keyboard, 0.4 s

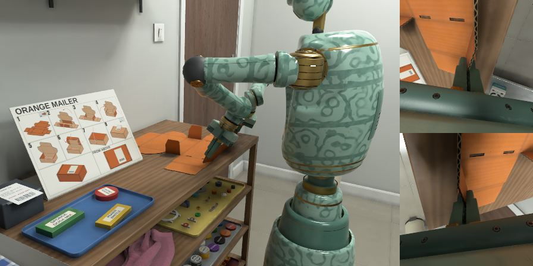R 175 485 1557, -30 86 41, -93 -35 7, 3. L 50 484 1269, -50 86 -4, 69 37 -62, 2. Base. Camera 535, 1 30 95, 100 -3 0

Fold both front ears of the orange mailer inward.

R> a22 r7 s5 i10 q26 l5 z2 L> a10 r7 w19 k10 e26 j4 z2
